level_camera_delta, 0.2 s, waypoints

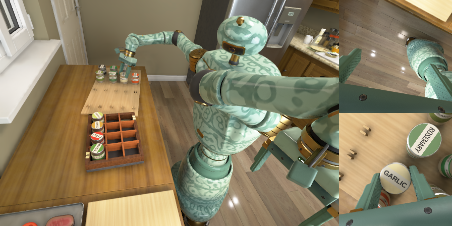R -224 578 1060, -24 93 -29, -78 0 63, 47. L 254 311 175, 0 100 0, -40 0 91, 110. Base. Camera 649, 8 63 77, 99 -13 0

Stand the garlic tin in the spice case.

R500465496500500500490 L500500500 B500500500
